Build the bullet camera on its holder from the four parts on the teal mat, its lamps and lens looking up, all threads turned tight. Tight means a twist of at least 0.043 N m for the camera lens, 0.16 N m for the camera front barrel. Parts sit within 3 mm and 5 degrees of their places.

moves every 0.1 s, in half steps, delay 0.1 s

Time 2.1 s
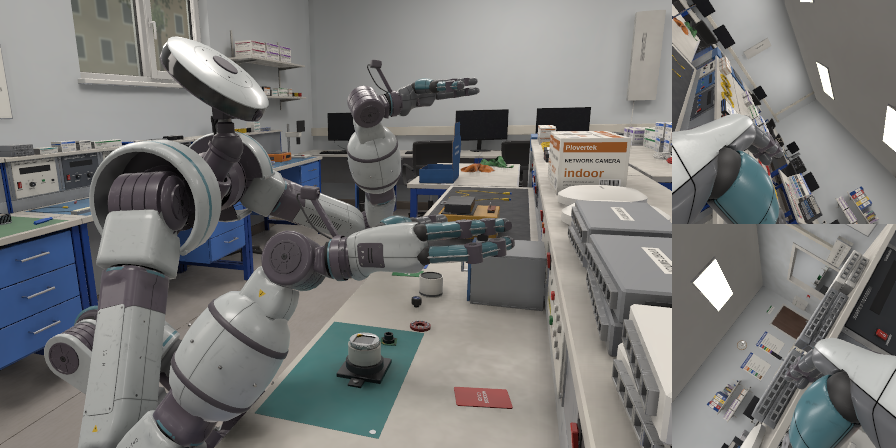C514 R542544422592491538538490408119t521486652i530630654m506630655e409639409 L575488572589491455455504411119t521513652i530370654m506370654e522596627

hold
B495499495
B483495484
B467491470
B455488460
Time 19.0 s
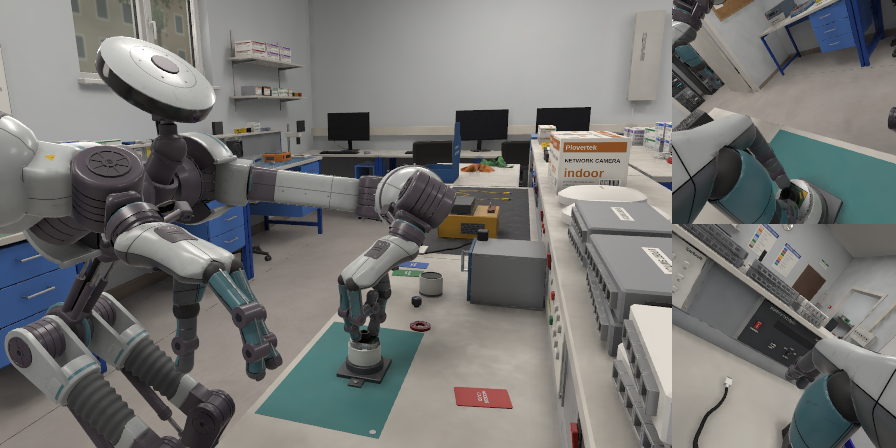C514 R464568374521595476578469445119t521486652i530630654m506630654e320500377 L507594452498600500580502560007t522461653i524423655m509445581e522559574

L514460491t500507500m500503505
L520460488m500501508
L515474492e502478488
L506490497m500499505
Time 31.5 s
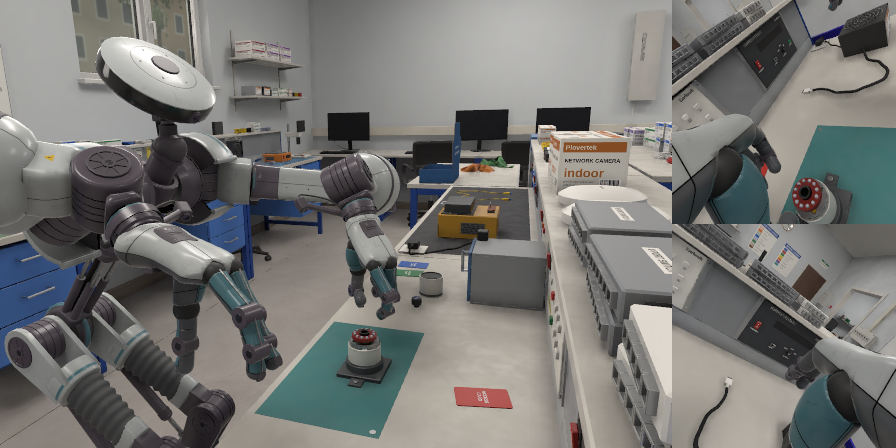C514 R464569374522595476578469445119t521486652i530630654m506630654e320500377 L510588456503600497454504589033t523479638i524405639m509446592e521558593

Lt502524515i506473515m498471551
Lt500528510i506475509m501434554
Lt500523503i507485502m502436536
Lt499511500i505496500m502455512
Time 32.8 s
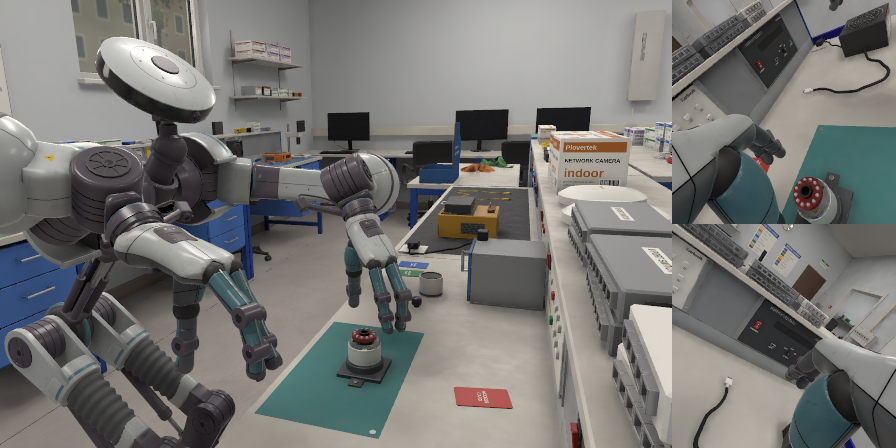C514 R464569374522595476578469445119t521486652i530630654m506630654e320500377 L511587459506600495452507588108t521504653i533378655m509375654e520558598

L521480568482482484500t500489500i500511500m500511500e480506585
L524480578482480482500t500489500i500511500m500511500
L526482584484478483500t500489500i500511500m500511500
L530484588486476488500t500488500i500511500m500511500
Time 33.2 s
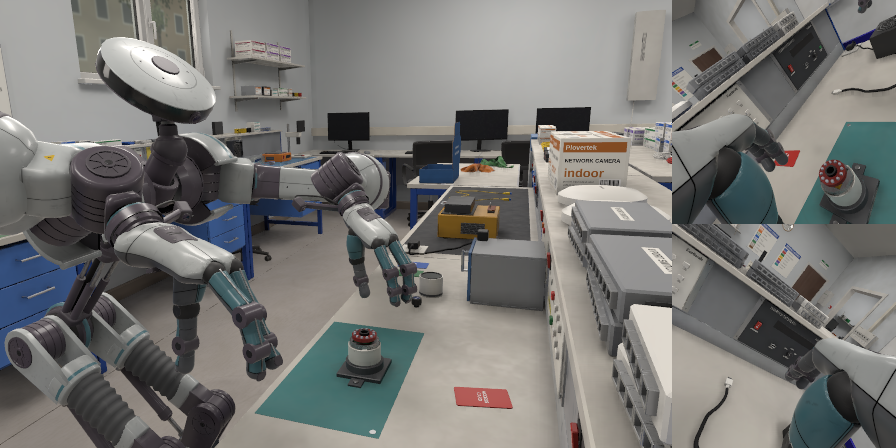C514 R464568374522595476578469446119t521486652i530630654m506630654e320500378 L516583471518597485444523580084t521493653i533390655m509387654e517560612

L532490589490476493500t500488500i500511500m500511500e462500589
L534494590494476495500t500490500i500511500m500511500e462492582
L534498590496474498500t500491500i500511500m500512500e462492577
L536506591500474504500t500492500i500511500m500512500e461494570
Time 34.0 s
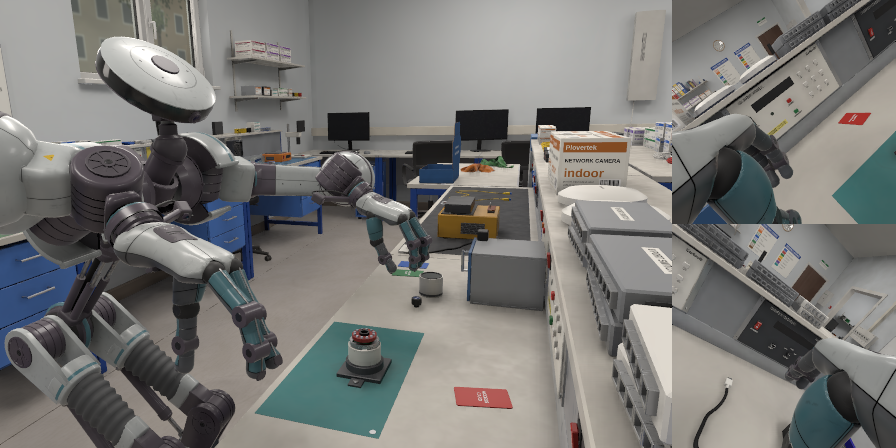C514 R464568374522595476578469445119t521486652i530630654m506630654e320500377 L532584511524596486419528551038t521472653i533413655m509413654e499559649

L533542570509480521500t501496499i500502499m500503499
L530546563510482523500t500498500i501500500m500501500
L526544554510484523500t500498500i500501500
L521536542509486518500t500497500i500502500m500501500
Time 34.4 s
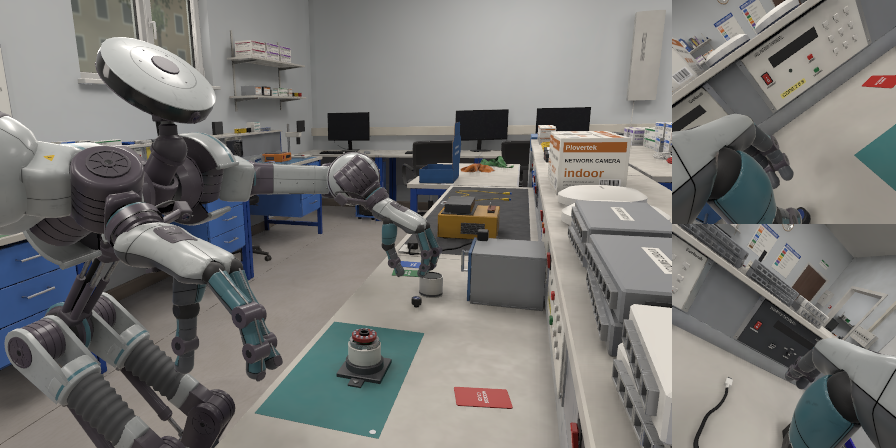C514 R464568374522595476578469445119t521486652i530630654m506630654e320500378 L538592525511599494410513542034t522469653i533416654m509415654e495558654

L515526531507490513500t500501500i500499500m500499500
L508512515
hold
L500500500
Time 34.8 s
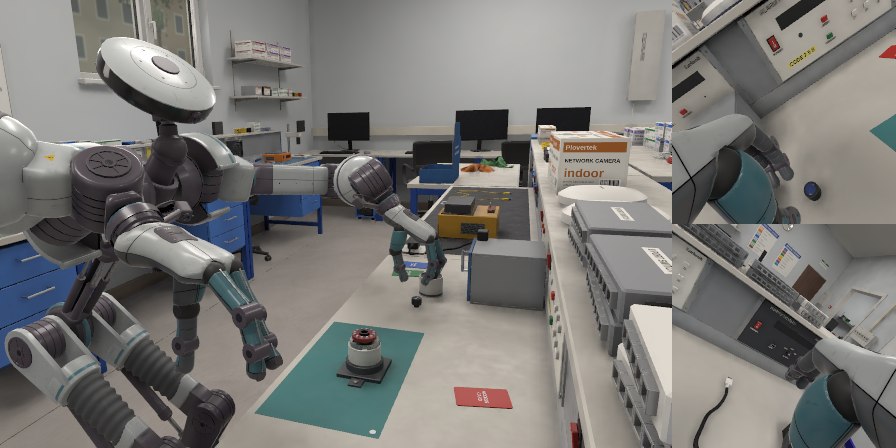C514 R464568374522595476578469445119t521486652i530630654m506630654e320500377 L541598532501600499406501535035t522470653i534414654m509414654e493559656

hold
L500502496502500501500
L500510478
L501522460e526510468
L499534463
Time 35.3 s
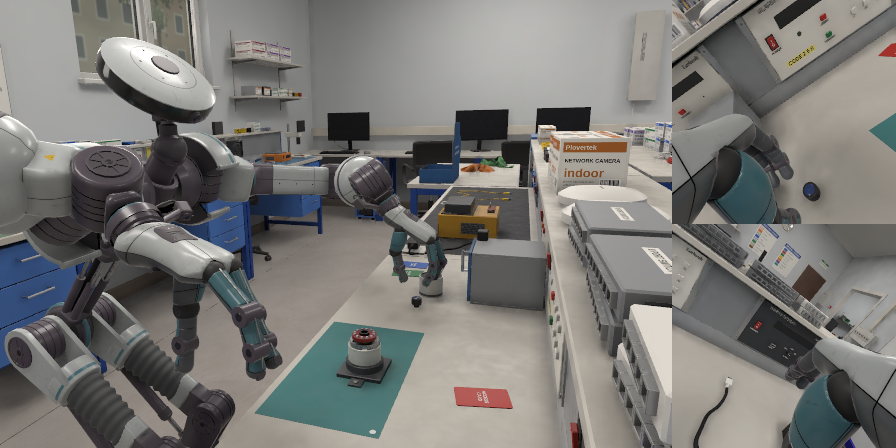C514 R464568374522595476578469445119t521486652i530630654m506630654e320500377 L541598530501600500406501535036t522470653i534414654m509414654e495560654

L500540478t500499500i500502500m500501500
L500538491t500500501i500500501m500499500
L498530499t500495500i500502500m500502500
Lt500499500m500501500
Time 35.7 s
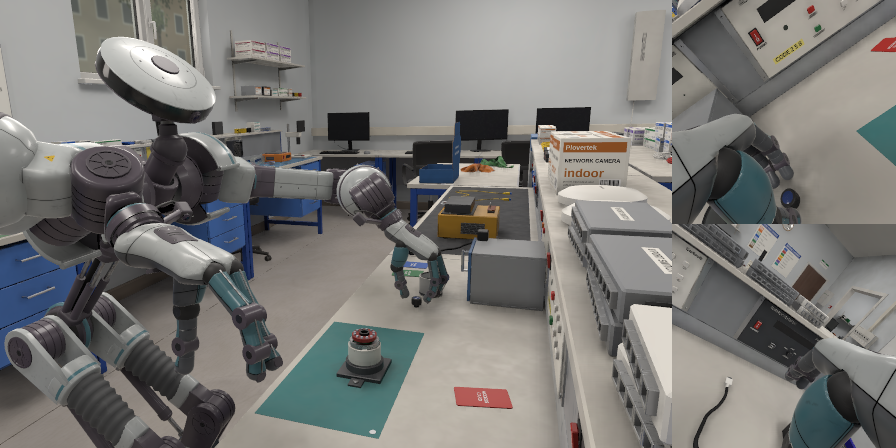C514 R464569374522595476578469445119t521486652i530630654m506630654e320500377 L541606525501600500406501535035t522470653i534415655m509414654e498563649

L500504500t500498499i500503499m500501500
Lt500493498i500505499m500502499
Lt500499500i500501500m500501500
Li500499500m500500501
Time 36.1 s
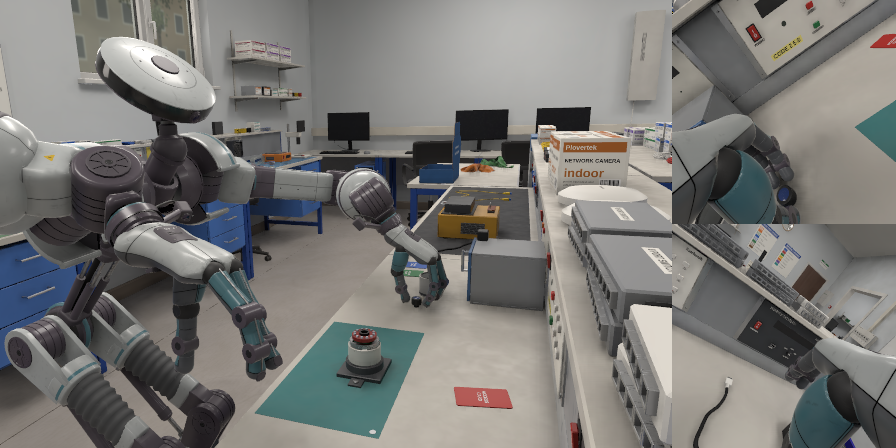C514 R464568374522595476578469445119t521486652i530630654m506630654e320500377 L541608525501600500406501535030t522466652i534418654m509415654e497564649

Li500499501m500500501
Lt500498501i500504501m500503501
Li500504500m500505500
Lt500496500i500506500m500505500
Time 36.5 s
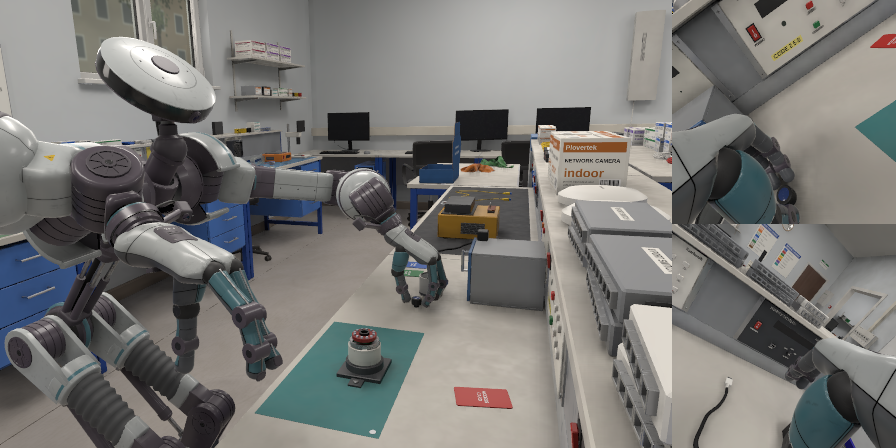C514 R464568374522595476578469445119t521486652i530630654m506630654e320500377 L541608525501600500406501535027t522465653i534419655m509417655e497564649

Lt500495500i500507500m500506500
Lt500495500i500505500m500505500
Li500506500m500506500
Lt500501500i500501500m500506500
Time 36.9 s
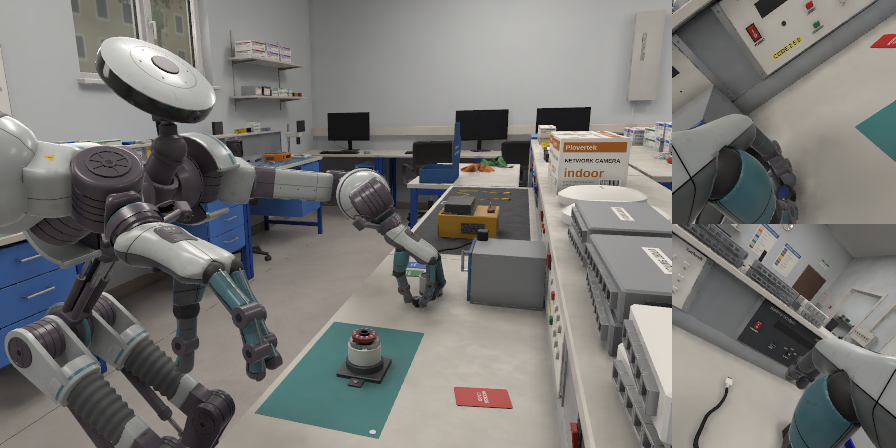C514 R464568374522595476578469445119t521486652i530630654m506630654e320500377 L541608525501600500406501535016t521461654i534425655m509424655e497564649

Lt500498499i500502499m500501499
L500502500t500493498i499503498m500501498
Lt501488497i499505498m500501498
Lt501491498i499504499
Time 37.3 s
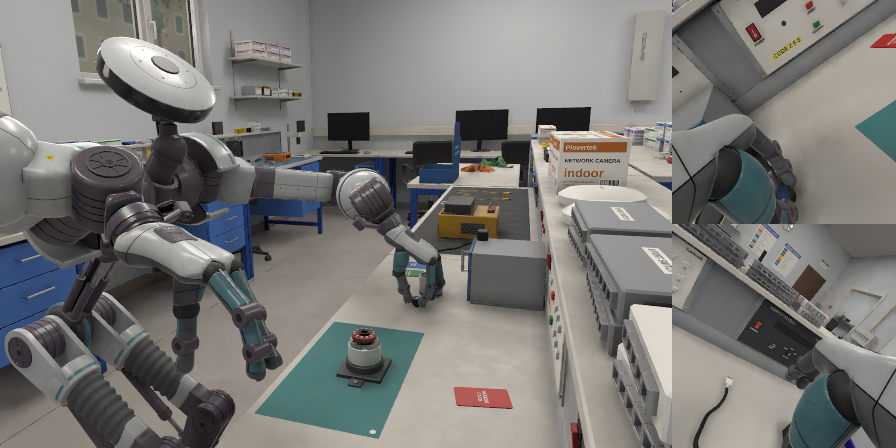C514 R464568374522595476578469445119t521486652i530630654m506630654e320500377 L541608525501600500406501535014t521460653i534426655m509425654e497564649

Lm500503499
Li499505499
hold
hold
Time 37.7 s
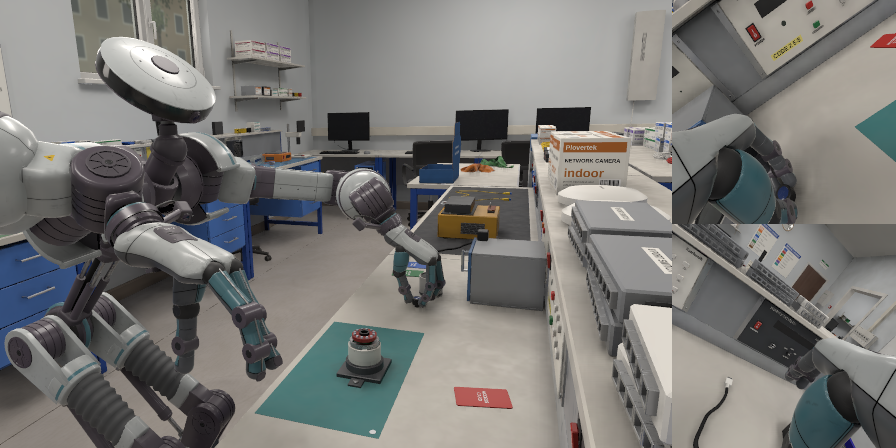C514 R464568374522595476578469445119t521486652i530630654m506630654e320500377 L541608525501600500406501535014t521460653i534426655m509425654e497564649

L500486500t501492498
L500468500
L499450497499498497500e507478495
L496440491497496496500t502491498m500504499e512474490
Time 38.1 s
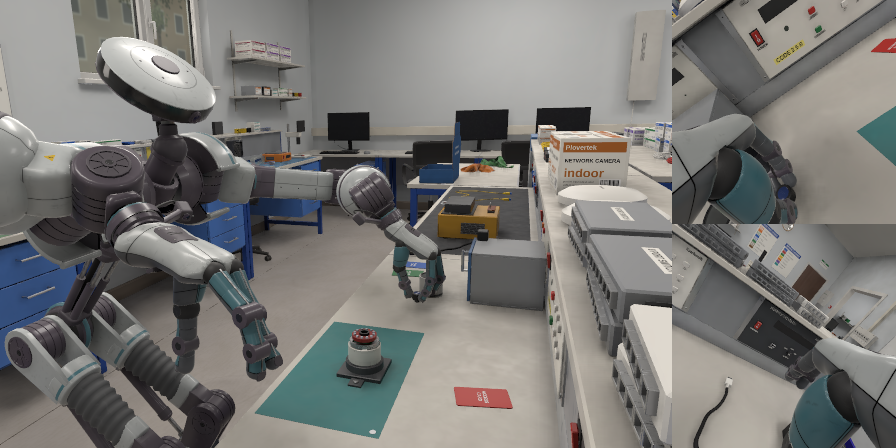C514 R464568374522595476578469445119t521486652i530630654m506630654e320500377 L541602525502600500406502535014t521460653i534426655m509425654e498562649

L482438470492484489500i499505498
L469444447486472479500
L463450433482464475500t501490497i499506498
L460454425478460477500m499504498e556512398
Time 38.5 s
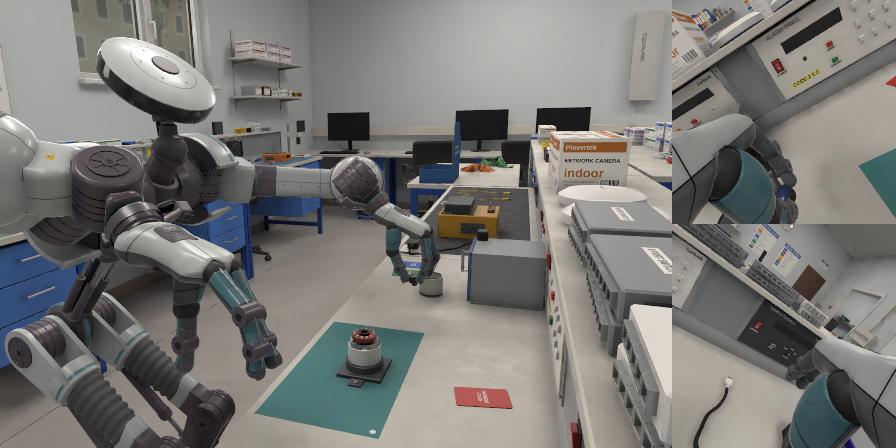C514 R464568374521595476578469445119t521486652i530630654m506630654e320500377 L536590515515598491403516516014t522460653i534426655m509425655e505562639

L459462420477458483500
L459472420479458489500
L465486429484462496500e548502374
L471492439488470501500e541458397
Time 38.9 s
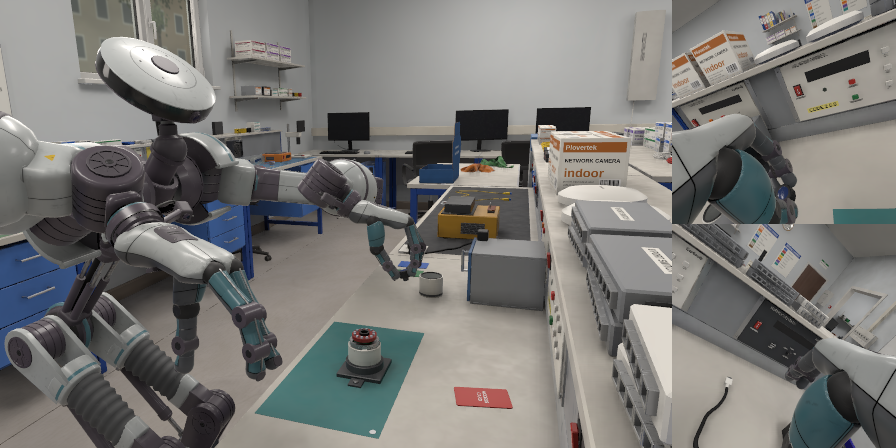C514 R464569374521595476578469445119t521486652i530630654m506630654e320500377 L528583500526595482404524487013t521460653i534426655m509426654e513565620

L476494447490474502500e535412417
L473496445490474506500e530382417
L472496438488470510500e523372401
L468498431489466512500e513380389
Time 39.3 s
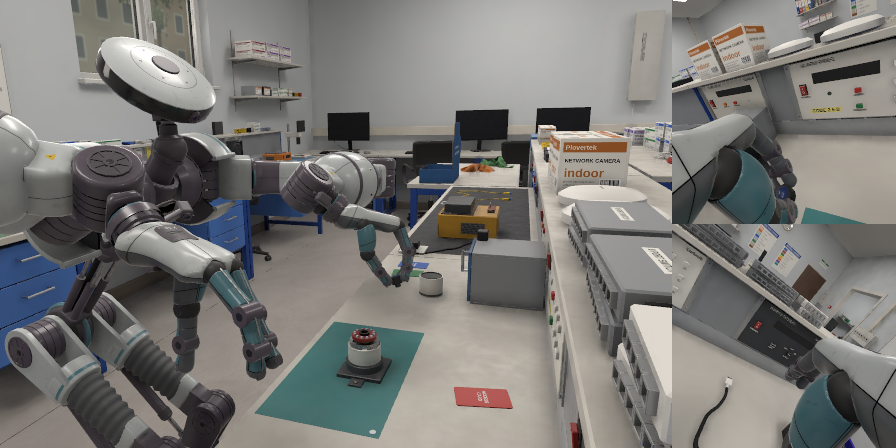C514 R464568374521595476578469445119t521486652i530630654m506630654e321500377 L523583488528594479408520466013t521460653i534426655m509426654e521549600

L466498423492460516500e504392373
L462500414495456522500e496414362
L462504410502456526500e485428357
L465502412507458529500e471426363
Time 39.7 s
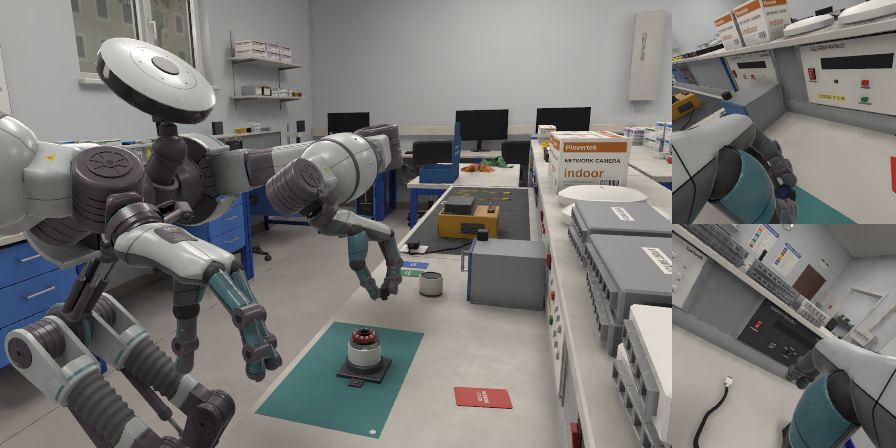C514 R464569374521595476578469445119t521486652i530630654m506630654e320500378 L513584469521596483423505436013t521460653i534426655m509426654e521523566

L469500418514460530500e462426370
L469504425516462529500e459446377
L478510443514472521500e463462406
L486522466509484514500e473472440
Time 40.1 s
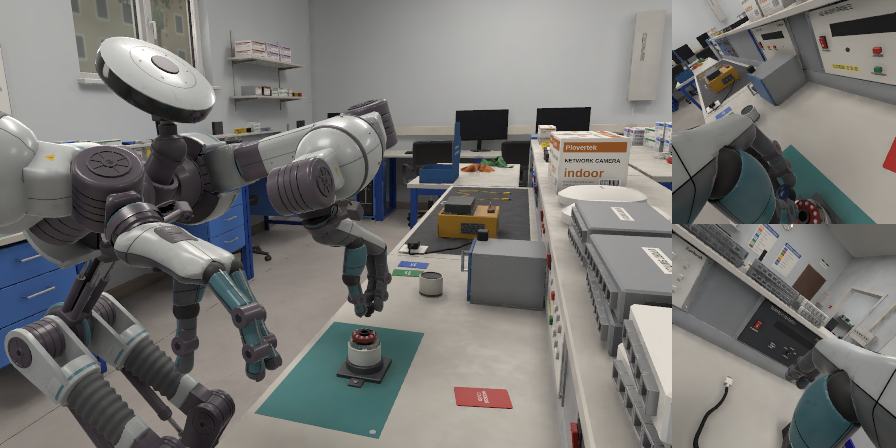C514 R464568374521595476578469445119t521486652i530630654m506630654e321500377 L507584455506600495442500419013t521460653i534426655m509426654e514513546

L496518486503492506500e485484472
L499504497e495492493
L499500502e500500500
Le501500503
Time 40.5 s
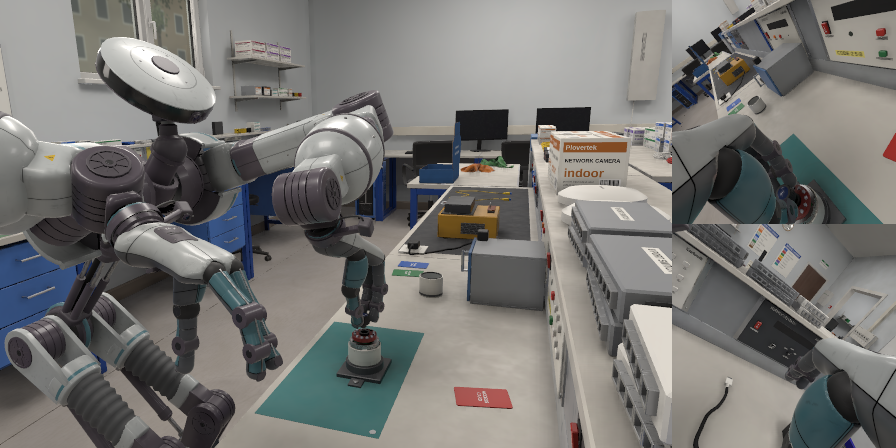C514 R464568374522595476578469445119t521486652i530630654m506630654e320500378 L506587452502600498446500416013t521460653i534426655m509426654e510509537

hold
hold
L502506501503502499500e495492493
L504510502504500497500e490484488
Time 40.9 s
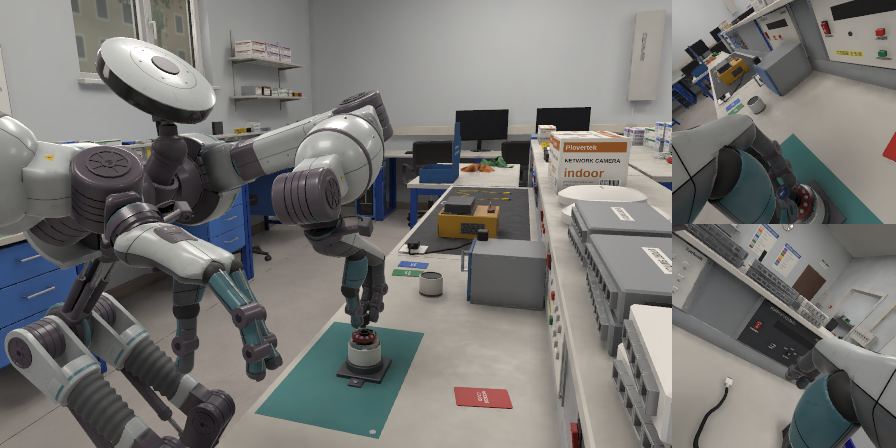C514 R464568374522595476578469445119t521486652i530630654m506630654e320500378 L506587452502600498446500416013t521460653i534426655m509426654e510509537

L502510501e489480490
L500508500e490480493
L500508500e489478492
L500508500e490482493
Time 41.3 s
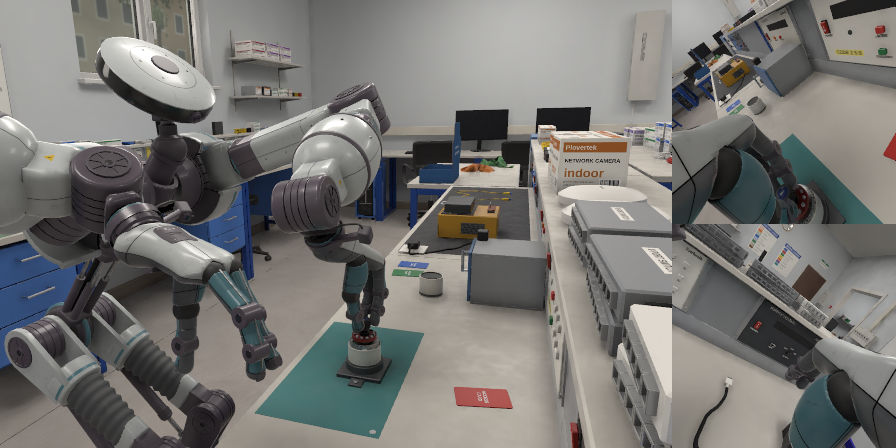C514 R464569374522595476578469445119t521486652i530630654m506630654e320500377 L506589453504600500446502416013t521460653i534426655m509426654e508505535

L500508500e490482493
L500506500e490482493
L500504500e494490495
Le498498499
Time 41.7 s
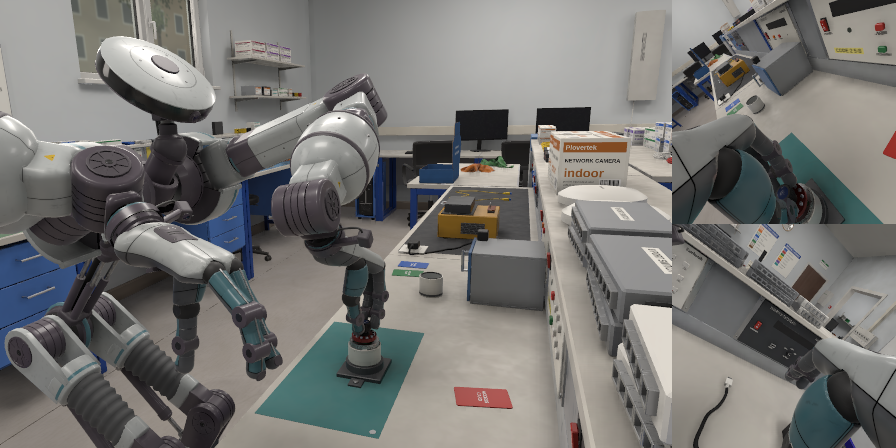C514 R464568374522595476578469445119t521486652i530630654m506630654e320500377 L506591453504600500446502416013t521460653i534426655m509426654e506500534

hold
hold
L500504500502544501500
L499504502500588500500e508474549
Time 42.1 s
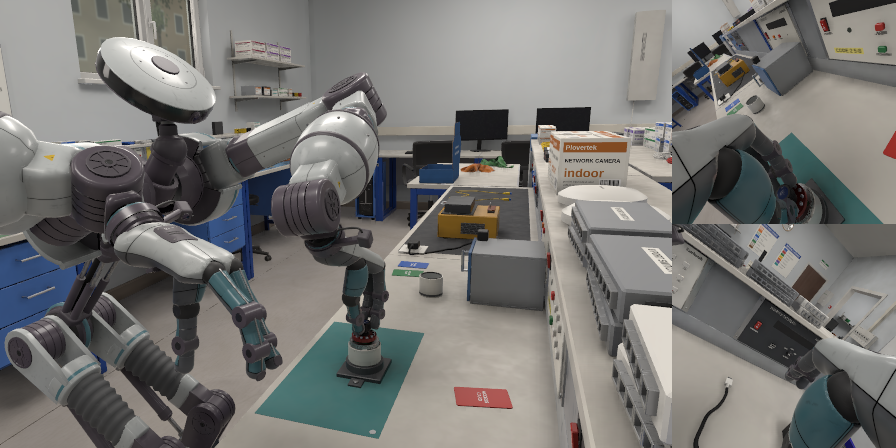C514 R464568374522595476578469445119t521486652i530630654m506630654e320500378 L506591453504600500444502417013t521460653i534426655m509426654e506500534

L500502504500606500500
L500504504500608500500e534510595
L499504502497608501500e544538614
L502504501497606501500e547556626
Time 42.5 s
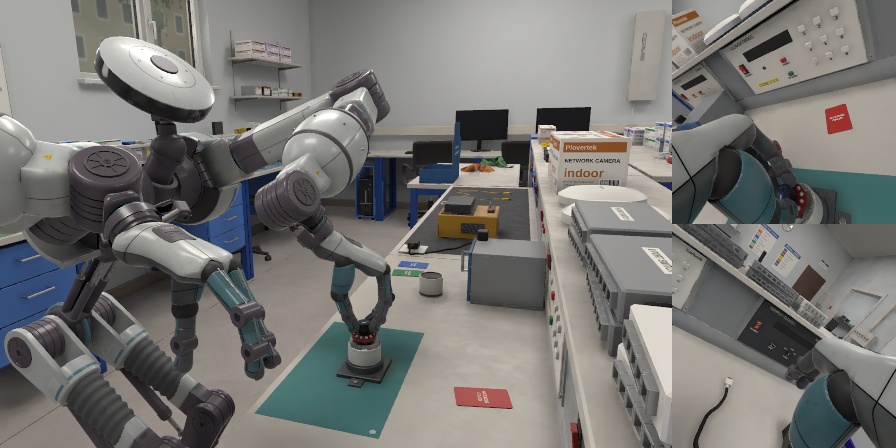C514 R464568374522595476578468446119t521486652i530630654m506630654e320500378 L506591453503600499401503490013t521459653i534426655m509426654e512500554

L501502503497606501500
L501504503497606501500
L501504503497602501500e514532616
L502502501497596501500
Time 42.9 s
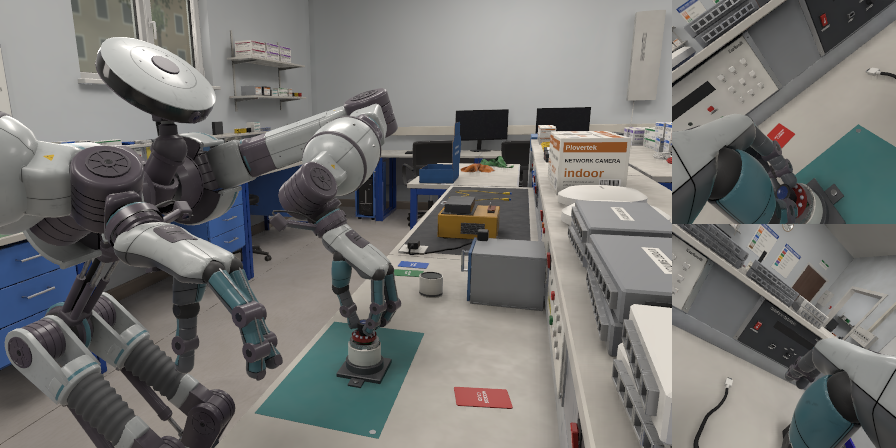C514 R464568374522595476578468446119t521486652i530630654m506630654e320500378 L506591453502600499416502554013t521459653i534427655m509426654e517507573

L502502501497586501500t502491498i498507498e502522573
L502504501496572503500
L502504501496564503500
L502504501498562504500e502518526
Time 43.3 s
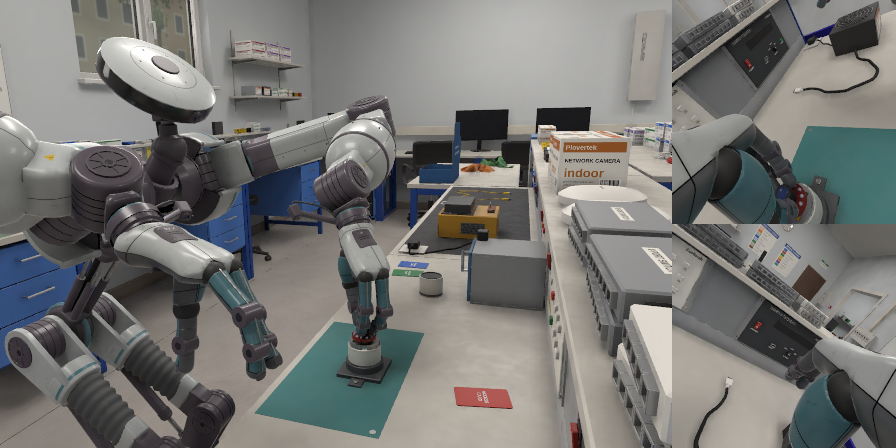C514 R464568374522595476578469445119t521486652i530630654m506630654e320500378 L506591453501600499467502594013t521460653i533427655m508426654e518511590

L503504499499560502500
L503502499499558502500e512556511
L503502499499558502500e519598510
L503504499499562502500e521624500
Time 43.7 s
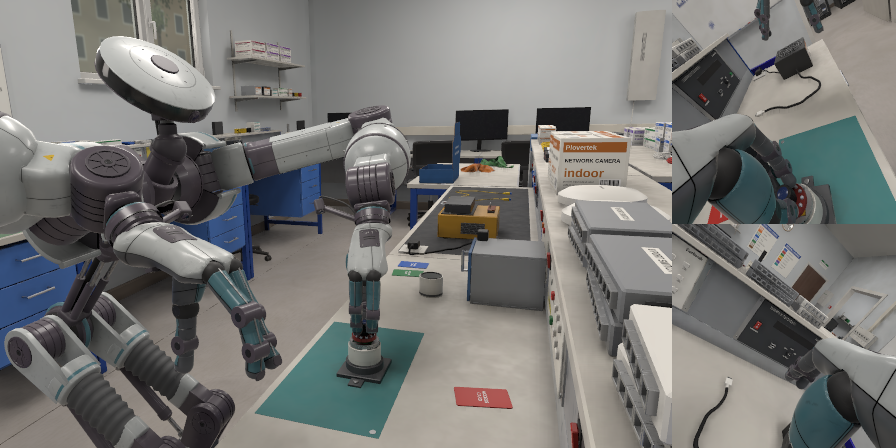C514 R464568374522595476578468445119t521486652i530630654m506630654e320500377 L506591453500600499504501600013t521460653i533427655m508426654e519516592

L503506499499566502500
L501504498501570503500
L501504498502578501500
L501506498502588501500m500502500e505550426
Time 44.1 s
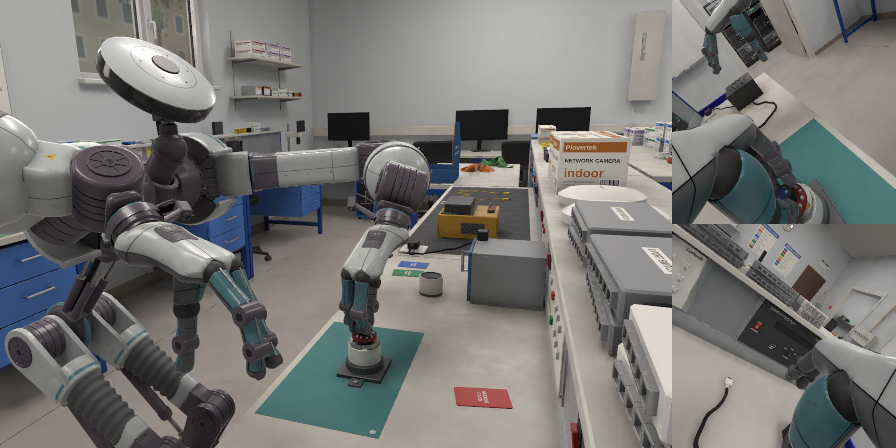C514 R464568374522595476578469445119t521486652i530630654m506630654e320500377 L506591453500600499558501581013t522460653i533427655m508426654e523540585

L501506498502596501500
L501506498502602501500e498524388
L499506497502588501500t501495499i500504499m500502499
L499504497503552499500t500499500i500501500m500500499
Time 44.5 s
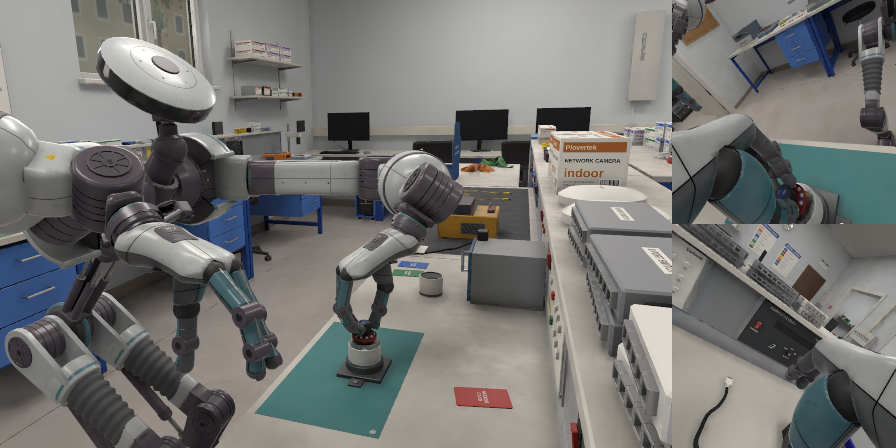C514 R464569374521595476578469445119t521486652i530630654m506630654e320500378 L506591453499600499597501526013t522460653i533427655m508426654e522546566

L501504498503522499500t500501500i500499500m500499500
hold
L500506500503502499500t500501500i499499500m500499500
Lt500501500i500499500m500498500
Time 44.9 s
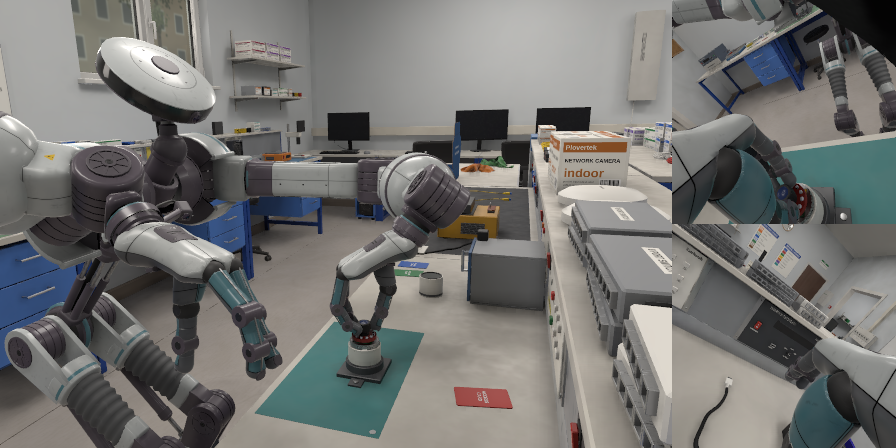C514 R464568374522595476578469445119t521486652i530630654m506630654e320500378 L506591453499600500599501516016t522462653i534425655m508425654e522547562

Lt500504500i500495500m500494500
Lt499506499i500491499m500494500
Li500493499m500494500
Lt500502500i500497500
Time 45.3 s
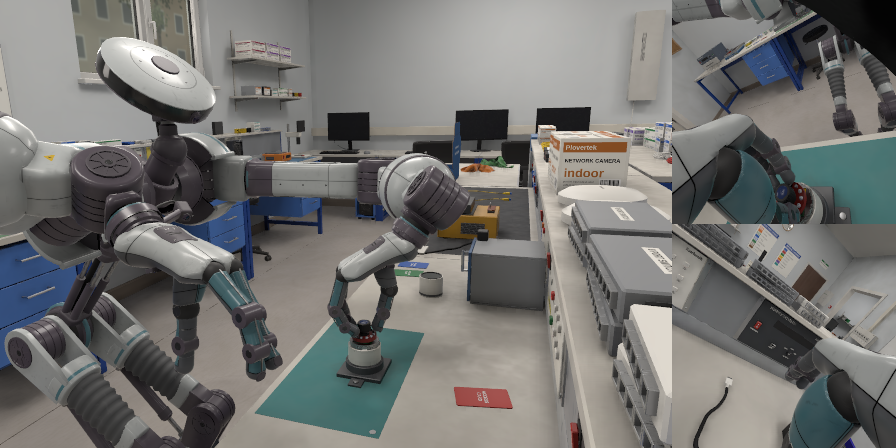C514 R464568374522595476578469445119t521486652i530630654m506630654e320500378 L506592453500600501599500516028t521467653i533418654m509419654e522546562

Lt500499500
L500498500500496500500m501500500
L500494500499464497500e505488539
L500490500497426496500
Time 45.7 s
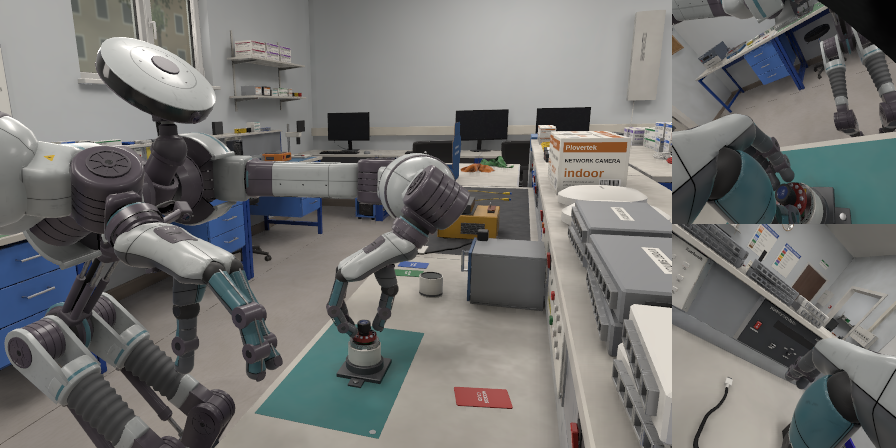C514 R464569374522595476578469445119t521486652i530630654m506630654e320500378 L506591453500600501598500520028t521466653i533418655m509418654e522546562

L501488503496404498500e505474607
L501494503496402500500e501464602
L501496503496408500500
L499500502497416501500
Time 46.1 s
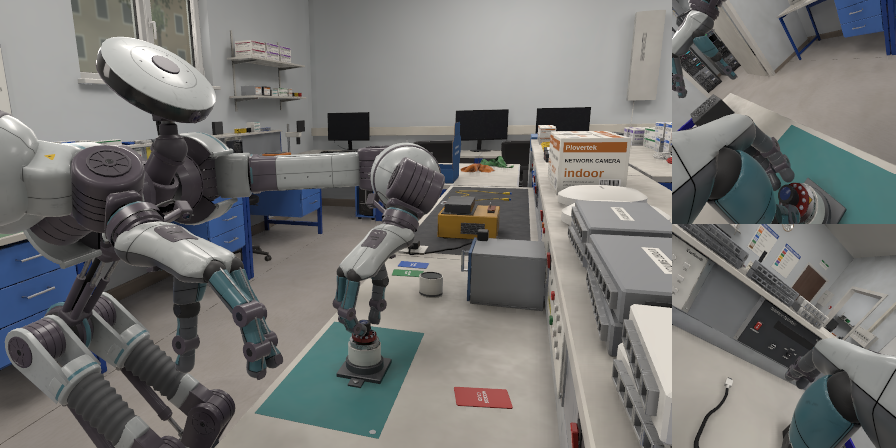C514 R464568375522595476578468446119t521486652i530630654m506630654e320500378 L507590453502600501564498577028t521466653i533418655m509418654e523540580

L500498500497424501500e492444554
L499498502496430500500
L499498502496434500500
L499498502498436499500
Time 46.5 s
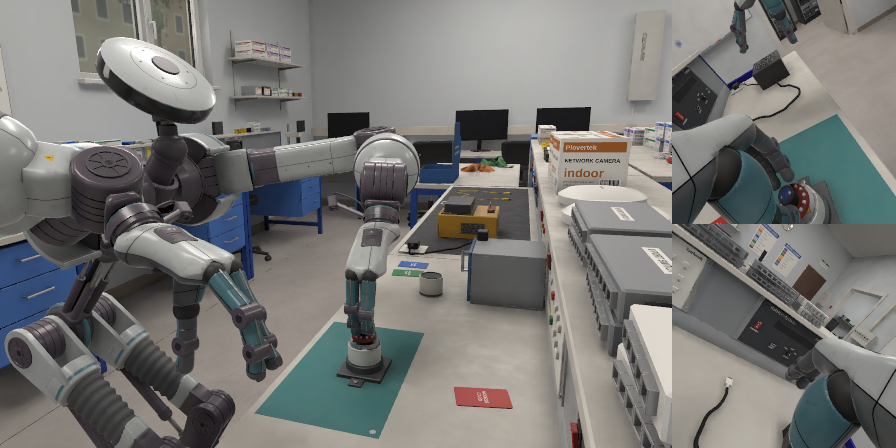C514 R464568374522595476578469445119t521486652i530630654m506630654e320500378 L507590453501600500507500600028t521466653i533418655m509418654e521526592

L499500502498436499500e499500506
L498500499498436499500e507552495
L502502501498432499500e508550484
L502500501501424498500
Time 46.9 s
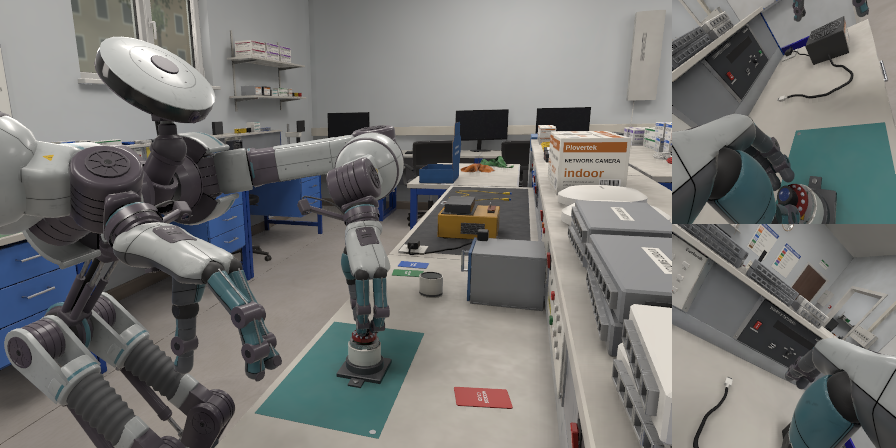C514 R464569374522595476578469445119t521486652i530630654m506630654e320500378 L507590453500600500460500592028t521466653i533418655m510418654e521531591

L498498499501418498500
L496498498501412498500e502480427
L498500499501406498500e498472409
L500500500502402496500
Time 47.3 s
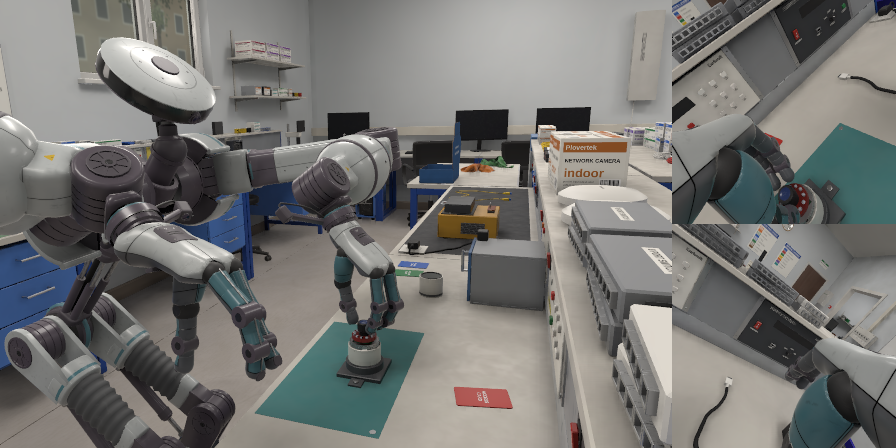C514 R464568374521595476578469445119t521486652i530630654m506630654e320500378 L506590453500600499418500557028t521466653i533418655m510418654e522529582

L500500500504400497500e492484387
L496504498504400500500e482454384
L497500496505402498500e464404384
L499496497505402498500e450386388
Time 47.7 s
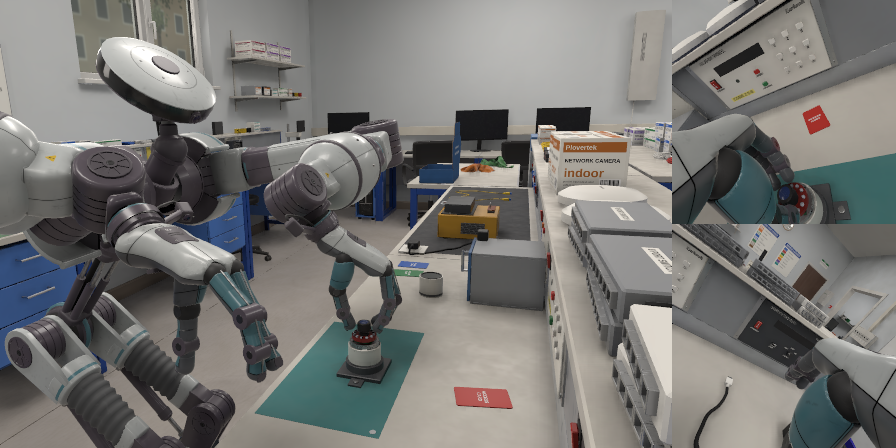C514 R464569374521595476578469445119t521486652i530630654m506630654e321500378 L506591453500600498402499479028t521466653i533418655m510418654e518518555

L498494499504400497500e448406398
L500496500503400499500e450430410
L500498500504406500500i500502500e449436421
L501498498504438500500t500497501i500506500m500504501e462454448
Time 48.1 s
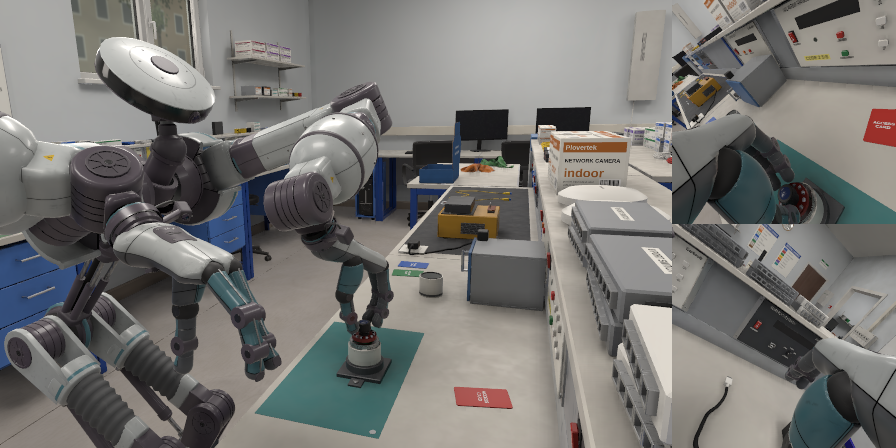C514 R464569374521595476578469445119t521486652i530630654m506630654e320500377 L506590453501600498434500425028t521466653i533418655m510418654e510505541

L501496498502476501500
L499498502t500496500i500506499m500505500
Lt500494500i500506500m500506500
Li500506500m500506500
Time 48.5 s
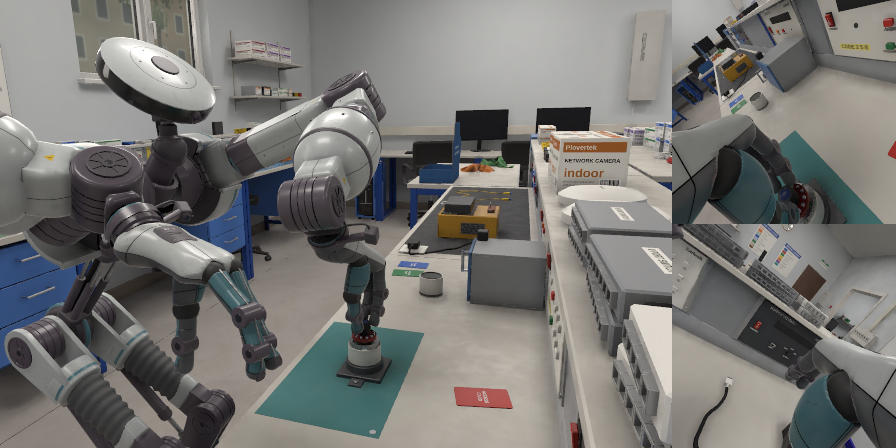C514 R464568374522595476578469445119t521486652i530630654m506630654e320500378 L506590453501600499449500414019t522463653i534424655m510422655e505499534

Lt500500499i500499500m500505500
Lt500501499i500499499m500506499
Lt500494499i499504499m499502499
Lt501489498i499507499m499502498
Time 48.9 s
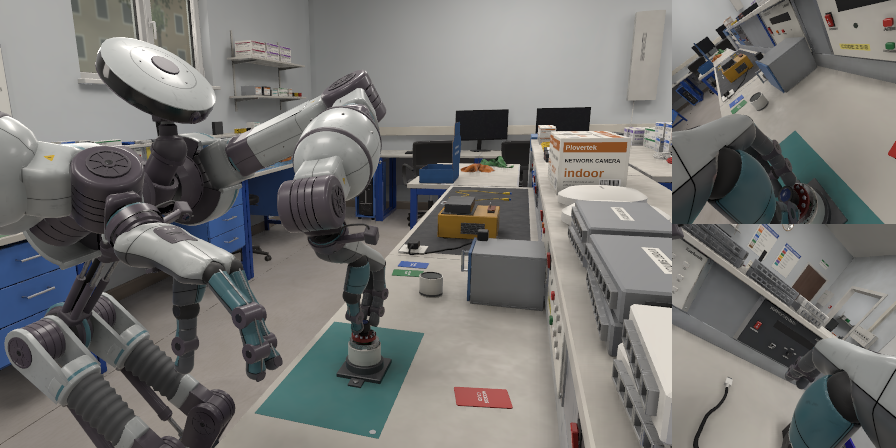C514 R464569374522595476578469445119t521486652i530630654m506630654e320500378 L506590453501600500449500414017t521464653i534425655m510428655e505499534

L500500500500504500500t500491499i500506499m499500499
L500504500500538500500t500492498m500502499e501486516
L502506501500580500500t500492498i499506498m500503499
L501504503500602500500t501491498e510474562
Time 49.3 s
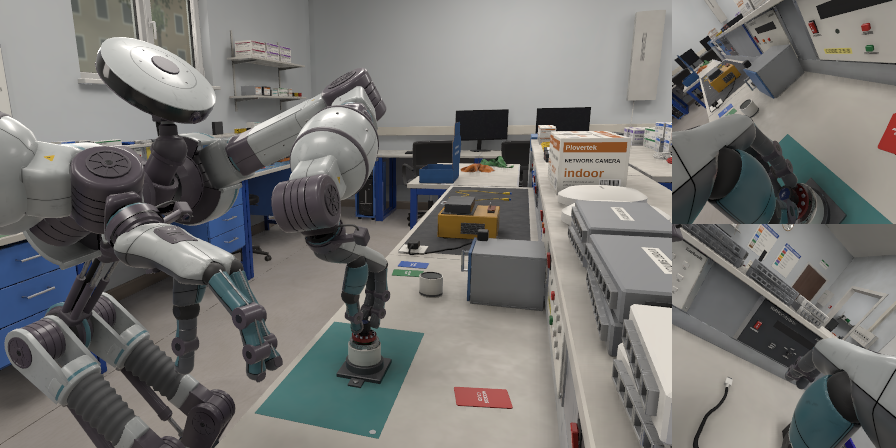C514 R464569374522595476578469445119t521486652i530630654m506630654e320500378 L506590453501600500434500425014t521461653i535427655m509427654e505498536

L501504503498606499500t502490498m500504499e530506586
L499504502498606499500t502489497i499506498e548544607
L502506501498606499500m500505498e549560616
L502506501497608501500i498507498
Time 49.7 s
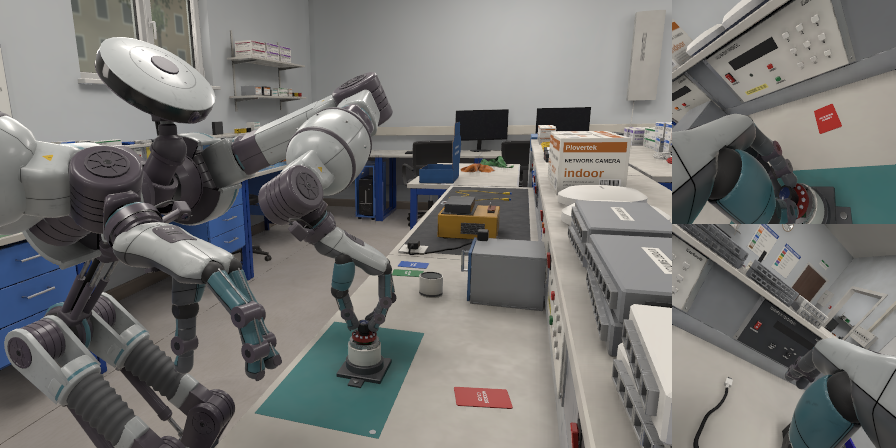C514 R464568374522595476578468446119t521486652i530630654m506630654e320500378 L506590453501600501400501493013t521460653i534427655m509427655e511499552

L500504500497606501500e523528620
L500504500497602501500
L502504501497596501500e510530600
L502506501497586501500
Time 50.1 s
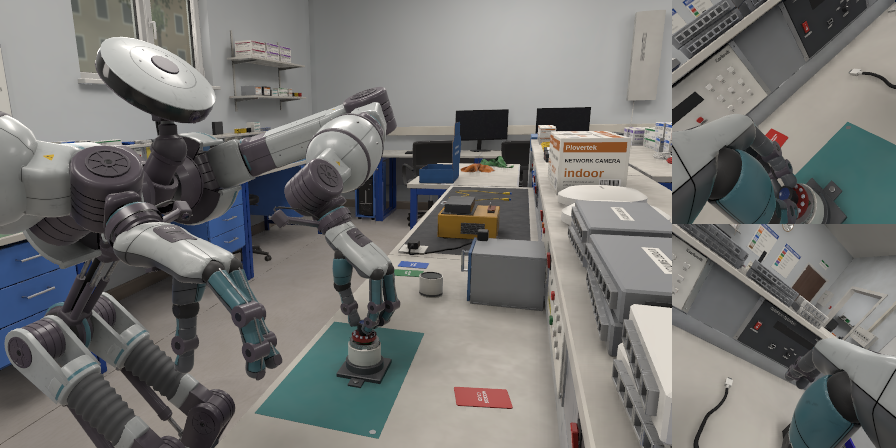C514 R464568374522595476578468446119t521486652i530630654m506630654e320500378 L506590453502600501423501564013t521461653i534427655m509427654e517506575

L502504501496576503500e502522560
L502504501498570504500
L501506498499566502500
L503504499499562502500
